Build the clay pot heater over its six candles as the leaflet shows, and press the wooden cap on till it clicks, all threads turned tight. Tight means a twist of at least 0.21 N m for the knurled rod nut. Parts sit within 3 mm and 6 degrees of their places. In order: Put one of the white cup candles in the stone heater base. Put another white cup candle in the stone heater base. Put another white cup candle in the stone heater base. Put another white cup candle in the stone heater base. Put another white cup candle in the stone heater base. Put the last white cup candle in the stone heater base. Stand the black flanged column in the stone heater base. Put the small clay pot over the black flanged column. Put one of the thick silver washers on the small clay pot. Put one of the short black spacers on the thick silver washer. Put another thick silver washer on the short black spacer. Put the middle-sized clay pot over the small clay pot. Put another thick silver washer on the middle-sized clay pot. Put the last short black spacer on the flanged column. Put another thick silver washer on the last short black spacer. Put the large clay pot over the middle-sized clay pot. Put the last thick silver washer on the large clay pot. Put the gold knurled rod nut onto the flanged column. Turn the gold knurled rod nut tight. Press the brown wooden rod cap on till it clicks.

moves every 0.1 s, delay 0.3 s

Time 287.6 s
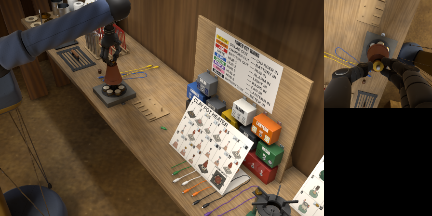C539 R432800725500600500422500438019t500477676i515518678m485517677e454672627

R500499499500549500500e505515497
R499499498499549499500
R499499498499549499500
R499499498500549500500e504514498
R498499498500549500500
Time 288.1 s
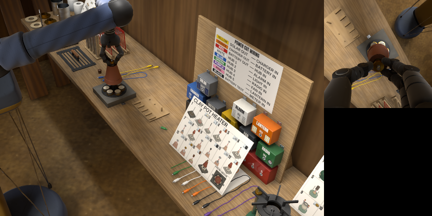C539 R432800724500600500402500522019t500477676i515518678m485518677e457678625

R498499498500549500500
R498499499500548500500e503512499
R497499499500549500500
R497499499499549500500t500509497i500488496
R497499499499549500500e502512502
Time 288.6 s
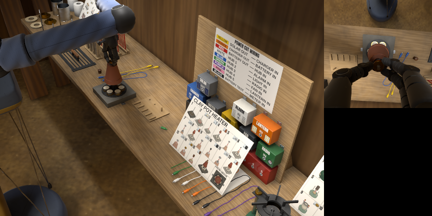C539 R432800724499600501458499591019t500478676i515519678m485518677e459685624

R497499500500547500500e500501501
R497499500500541499500e495482504
R497499499500530499500e493475505
R497498500500515500500
hold
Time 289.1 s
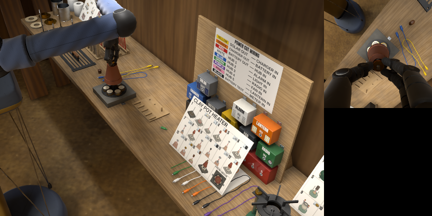C539 R432800724500600500543500590018t500477676i515519678m485517677e459685624

hold
R498499499500498500500t500508498i500491497m500494498e498494501
R497499500500496500500t500503499i500496499m500498499e495486504
R497498499499491500500t500499500i500501500m500501500e494483505
R498498500499483500500t500498500i500502500m500502500
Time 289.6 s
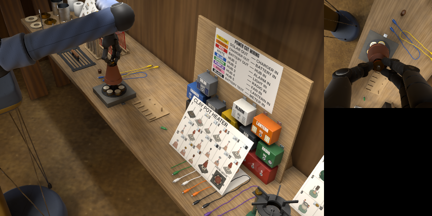C539 R432800724500600501554500584019t500477676i515519678m485517677e458681625

R498499500500471500500t500497500i500502500m500503500e496490503
R498499500500461500500t500496500i500503500m500504500e498495501
R499498500500456500500t500495500i500507499m500507500
R499499500500453500500t500498500
R499499501500452500500t500499500i500504499
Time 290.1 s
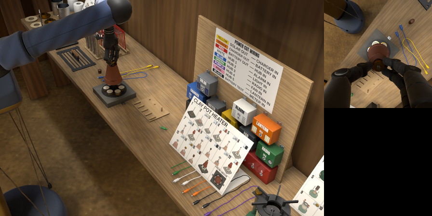C539 R432800724500600500516500599026t500474676i515523679m485522678e455674626

R499499500500452500500i500501500e495489504
R499498501500452500500
R499498500500451499500e493486505
R498499501500452500500
R499498501500452500500e493487506
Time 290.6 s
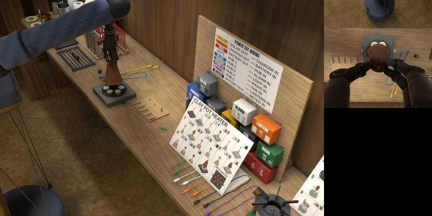C539 R432800724500600500433500574034t500471676i515528678m485527678e453668628

R499499500500452500500
R498498501500452500500e492486506
R498499501500451500500
R498498501500449499500
R498498501500449499500e490485508
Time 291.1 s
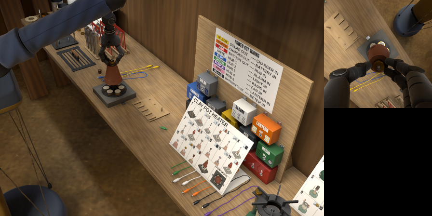C539 R432800724499600500400499494034t500471676i515528678m485527678e448660630

R498499500500449500500
R498499500500450500500e489486508
R498499500500449500500
R498498501500449500500e488485509
R498498501500449500500
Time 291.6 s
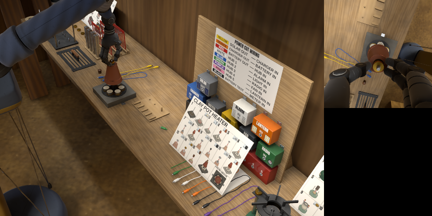C539 R432800724500600500447500415034t500471676i515528678m485527678e443651635

R498498500500450500500
R498499500500449500500e486487510
R498499500500449500500
R498498500500449500500
R498498499500449500500e485486512
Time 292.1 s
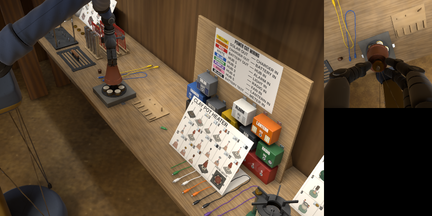C539 R432800724500600500539500408034t500471676i515528678m485527678e435642639

R498498499500450500500
R498499500500452500500e492494508
R498499500500459500500e508509496
R499499499500471500500e517516490
R499499499500486500500
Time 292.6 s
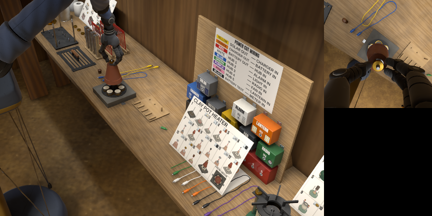C539 R431800724500600500597500477034t500471676i515528678m485527678e427635645

hold
hold
hold
hold
R499499500500501500500t500502500i500497500m500497500e508509497
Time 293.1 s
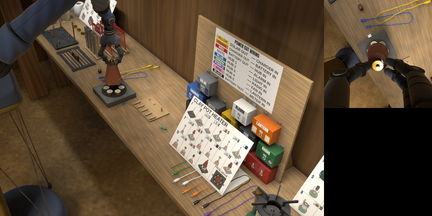C539 R431800724500600500600500504034t500471676i515528678m485527678e431638642

R500499500500502500500t500504500i500495500m500496500e512513494
R499500500500502500500m500496500e511513495
R498499500500502500500t500504500i500495500m500496500e510512496
R498498501500502500500t500499500i500495500m500496500e510512496
R498498501500504500500i500495500m500496500e511514495
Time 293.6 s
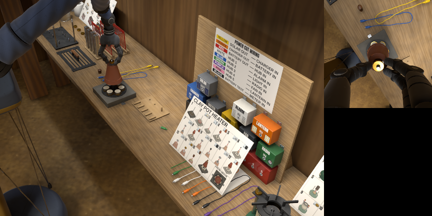C539 R432800724500600500600500502028t500474676i515524678m485524678e434641640

R498499501500511500500i500495500m500496500e519523489
R498499501500520500500i500501500m500496500e525532486
R499500500500533500500t500501500i500498499m500499500
R499499500500543499500t500506498i500495498m500496498
R498498501500548499500t500510497i500492497m500494497
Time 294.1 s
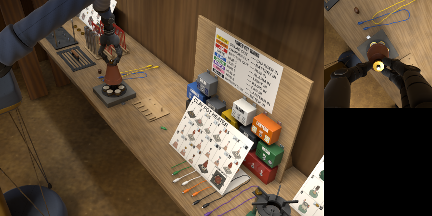C539 R431800724499600500599501484024t500473676i515520678m485520678e442650634

R497499502500549500500t500512496i500492497m500493497
R498499501500549500500
R499499501500549500500i500492497m500493498e509518496
R499499501500549500500t500509497
R499499501500549500500
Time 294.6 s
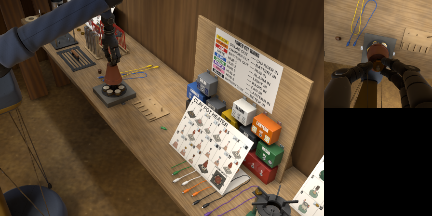C539 R431800724500600500552500414019t500476676i515518677m485518677e449660630

R500499501500549500500e507516498
R500499500500550500500
R500499500500549499500
R500499500500546499500e505513498
R500499500500544500500e502505499
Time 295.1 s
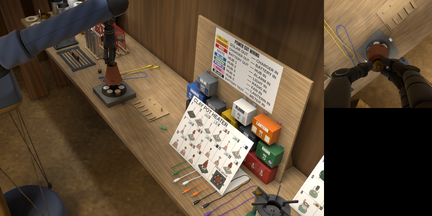C539 R432800724499600500463500407019t500476676i515518677m485518677e453668628

R500499500500545500500
R500499499500547500500e505512497
R500499499500549500500
R499499499500549499500
R499499499500549499500e505514497
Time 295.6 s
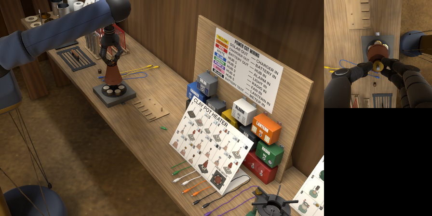C539 R432800724499600500405500468019t500476676i515518677m485518677e455674627

R499499499500549500500
R499499498500549500500e504513498
R498499498499550500500
R498499498499549500500
R498499499500549500500e503513499
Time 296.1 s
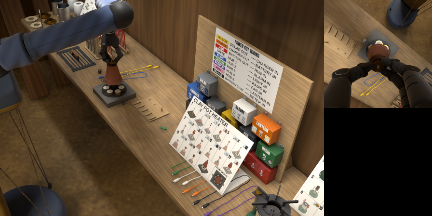C539 R432800724500600501417499556019t500477676i515518677m485518677e458681625

R498499498500549500500
R497499499500549500500
R497499499500549500500e502512501
R497499499499547500500e500500501
R497499500499541500500e495482505
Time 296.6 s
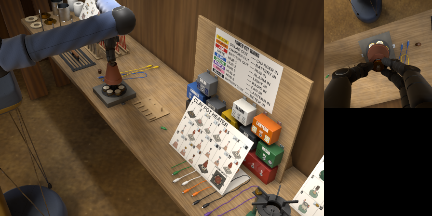C539 R432800724500600501494499600019t500477675i515519677m485518677e459688623

R497499500500530500500e493476505
R497498499500515499500
R498498499
hold
hold
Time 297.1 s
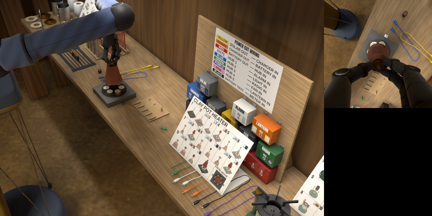C539 R432800724500600500555500584019t500477675i515519677m485518677e458681625

R498499499500498500500t500504499i500494499m500495499e499496500
R498499499500496500500t500501500i500499500m500499500e496489503
R498499499499491500500t500499500i500501500m500501500e495484503
R498499499499483500500t500497500i500502500m500503500e495486504
R498499500500472500500t500496500i500503500m500504500
R499499500500462500500t500496500
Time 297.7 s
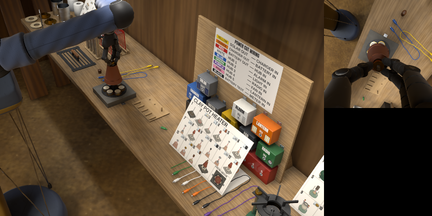C539 R432800724500600500552499586021t500476676i515520678m485519678e456676626

R499499500500455500500t500499500i500502499m500503500
R499499500499452500500m500501500
R499499500499452500500i500503500m500504500
R499498502500451500500t500499500
R499498501500451500500e494488504
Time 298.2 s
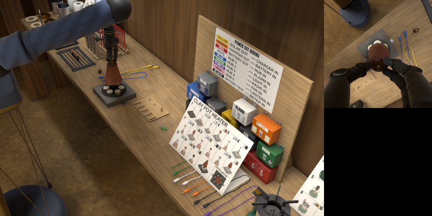C539 R432800724500600500491500600029t500473676i515524678m485523678e454671627

R499498500500452500500i500502500
R498498500500452500500t500499501e493487505
R498499501500451500500
R499499501500452500500e492487507
R499498501500452500500
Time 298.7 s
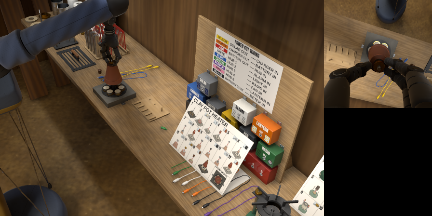C539 R432800724500600500416500554033t500472676i515527678m485527678e451664629

R498498501500451500500
R498499501500451499500e491486508
R498499501500450499500
R498498501500449500500e489485508
R498498500500449500500
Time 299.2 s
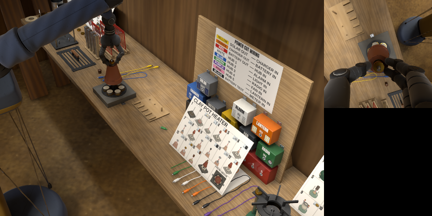C539 R432800724499600500406500466034t500471677i515528678m485527678e446656632

R498498500500450500500
R498499500500449500500e488486510
R498499500500449500500
R498498500500450500500
R498499500500449500500e486486511
